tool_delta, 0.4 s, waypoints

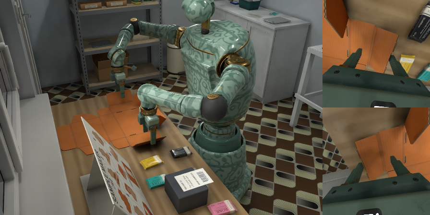R -227 771 1461, 2 100 -8, 39 -8 -92, 79. L -57 772 1069, -2 100 5, 39 5 -92, 80. Base. Camera 827, 0 51 86, 100 1 0

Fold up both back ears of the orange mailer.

R454485481501500500463 L454517481499500500463 B500500500
